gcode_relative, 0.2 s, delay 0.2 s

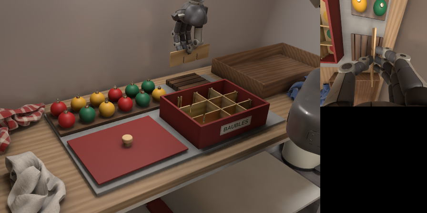R 635 -348 186, 12 -4 -99, 93 -36 13, 0, tips 0 -11 175, 30 10 178, 0 10 178, -30 10 178. Base. Camera 92 783 628, 44 -75 -49, -86 -52 3

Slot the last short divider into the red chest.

G91 G1 X-18.5 Y23.8 Z1.1 A0.3 B0.1 C7.8 S0.0
